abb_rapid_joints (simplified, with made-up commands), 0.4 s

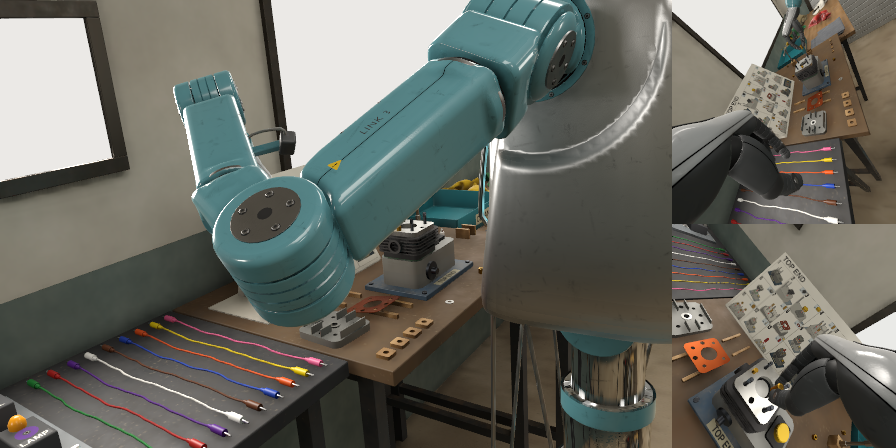R joints 45 62 -52 122 47 -67 41, 444 -254 216, -1 0 -100, 97 26 -1, 0, tips 16 36 124, 16 56 125, 6 45 62. L joints 25 59 -12 122 81 -79 -17, 392 269 274, 0 0 -100, -57 82 0, 15, tips 15 -26 124, 16 -67 126, 7 -43 74. Torso joints 449. Base. Camera -189 807 498, 61 -74 -26, -78 -61 -10
T_ROB_R: MoveAbsJ [44.9,62.3,-52.1,122.4,47.1,-66.8,40.5], v10, fine, tool0;
T_ROB_R: g_MoveTo 0.0;
T_ROB_R: Set_thumb [15.8,36.5,123.6];
T_ROB_R: Set_index [16.1,56.4,124.8];
T_ROB_R: Set_middle [6.5,45.0,62.5];
T_ROB_L: MoveAbsJ [24.6,58.7,-12.5,121.5,81.4,-79.4,-17.0], v10, fine, tool0;
T_ROB_L: g_MoveTo 14.5;
T_ROB_L: Set_thumb [14.9,-25.8,124.1];
T_ROB_L: Set_index [15.6,-67.2,125.6];
T_ROB_L: Set_middle [6.6,-43.5,73.7];
Set_torso [449.1];
Set_base [0.0,0.0,0.0];

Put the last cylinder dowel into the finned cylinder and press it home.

T_ROB_R: MoveAbsJ [43.2,61.6,-52.9,121.2,44.8,-65.0,40.7], v40, fine, tool0;
T_ROB_R: Set_thumb [17.3,46.2,120.6];
T_ROB_R: Set_index [16.9,47.0,121.5];
T_ROB_R: Set_middle [6.4,45.0,62.3];
T_ROB_L: g_MoveTo 14.6;
T_ROB_L: Set_thumb [14.5,-25.4,124.5];
T_ROB_L: Set_index [15.5,-67.4,125.6];
T_ROB_L: Set_middle [6.5,-43.4,73.1];
Set_base [0.0,0.2,0.0];
